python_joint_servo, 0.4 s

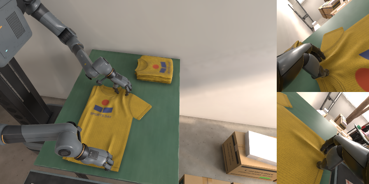R joints 12 44 -19 86 35 -49 18, 611 -397 18, 1 0 -100, 100 0 1, 38, tips 16 19 124, 26 73 125, 6 74 125, -15 73 121. L joints 32 13 -48 77 2 -65 58, 624 16 18, 0 -1 -100, -100 -1 0, 37, tips 17 -20 124, 26 -73 125, 6 -73 125, -15 -74 121. Torso joints 665. Base. Camera 799 -641 858, -7 62 -78, 99 14 2
right.servo_j([0.214, 0.773, -0.324, 1.496, 0.610, -0.864, 0.315])
right.gripper.move(0.038)
right.move_thumb(0.016, 0.019, 0.124)
right.move_index(0.026, 0.073, 0.125)
right.move_middle(0.006, 0.074, 0.125)
right.move_ring(-0.015, 0.073, 0.121)
left.servo_j([0.550, 0.231, -0.840, 1.352, 0.030, -1.143, 1.012])
left.gripper.move(0.037)
left.move_thumb(0.017, -0.020, 0.124)
left.move_index(0.026, -0.073, 0.125)
left.move_middle(0.006, -0.073, 0.125)
left.move_ring(-0.015, -0.074, 0.121)
torso.move(0.665)
base.move(0.000, 0.000, 0.000)

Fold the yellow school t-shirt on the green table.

right.servo_j([0.191, 0.778, -0.318, 1.517, 0.606, -0.863, 0.320])
right.gripper.move(0.025)
right.move_thumb(0.017, 0.025, 0.123)
right.move_index(0.026, 0.068, 0.125)
right.move_middle(0.006, 0.065, 0.125)
right.move_ring(-0.015, 0.067, 0.121)
left.servo_j([0.532, 0.237, -0.844, 1.376, 0.020, -1.153, 1.016])
left.gripper.move(0.023)
left.move_thumb(0.017, -0.025, 0.124)
left.move_index(0.025, -0.064, 0.125)
left.move_middle(0.006, -0.065, 0.125)
left.move_ring(-0.015, -0.067, 0.121)
